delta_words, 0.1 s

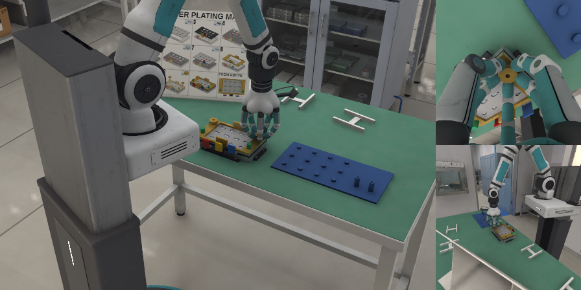R 115 863 1348, 0 100 0, -64 0 -77, 23, tips 0 -20 147, 19 -7 147, 11 15 147, -12 16 147, -19 -6 148. Base. Camera 919, 0 56 83, 100 1 0

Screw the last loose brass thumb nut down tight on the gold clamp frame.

R left 1 down 1 ccw 12 open 1t500500500i500501499m501501499r500501499l500500499 B500500500
